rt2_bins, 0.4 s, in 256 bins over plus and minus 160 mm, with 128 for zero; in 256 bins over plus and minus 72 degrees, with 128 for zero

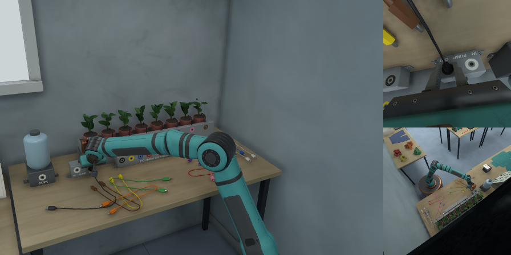R 930 333 51, 63 -11 -77, 18 98 0, 29. Camera -440 917 910, 68 -61 -40, -65 -76 5

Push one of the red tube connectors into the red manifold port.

0 117 127 140 128 127 127 187
